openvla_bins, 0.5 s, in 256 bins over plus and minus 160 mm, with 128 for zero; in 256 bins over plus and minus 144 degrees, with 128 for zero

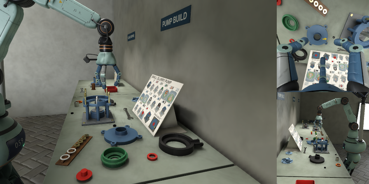R -149 -39 823, -1 98 22, 6 -22 97, 76, tips 0 -52 147, 37 21 147, -37 21 147. Base. Camera 1258, 1 -98 -22

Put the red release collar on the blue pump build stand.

188 191 85 128 134 129 94 128 135 128 128 128 128 128 128 128 128 128 128
